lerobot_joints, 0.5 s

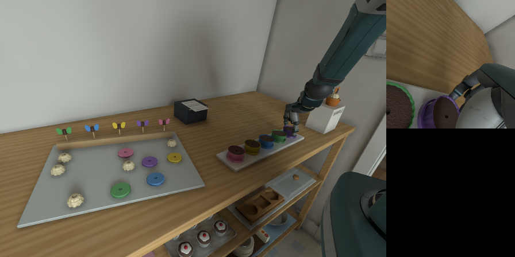R joints 78 41 106 -6 -16, 191 -573 861, -16 -7 -99, 43 -90 0, 39, tips 15 9 124, 16 84 125, 6 44 74. Torso joints 636. Base. Camera 268 265 1213, 36 -81 -47, -90 -44 7
{"j1.pos": 77.6, "j2.pos": 41.4, "j3.pos": 106.5, "j4.pos": -6.0, "j5.pos": -16.1, "grip.pos": 41, "thumb_x.pos": 14.8, "thumb_y.pos": 9.3, "thumb_z.pos": 124.1, "index_x.pos": 15.6, "index_y.pos": 84.0, "index_z.pos": 124.9, "middle_x.pos": 6.4, "middle_y.pos": 43.5, "middle_z.pos": 73.5, "t1.pos": 636.3, "forward.pos": 0.0, "left.pos": 0.0, "turn_left.pos": 0.0}

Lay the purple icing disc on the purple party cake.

{"j1.pos": 77.6, "j2.pos": 35.8, "j3.pos": 106.9, "j4.pos": -0.9, "j5.pos": -16.2, "grip.pos": 41, "thumb_x.pos": 14.8, "thumb_y.pos": 9.4, "thumb_z.pos": 124.1, "index_x.pos": 15.6, "index_y.pos": 84.0, "index_z.pos": 124.9, "middle_x.pos": 6.5, "middle_y.pos": 43.6, "middle_z.pos": 73.7, "t1.pos": 636.3, "forward.pos": 0.1, "left.pos": 0.0, "turn_left.pos": 0.0}
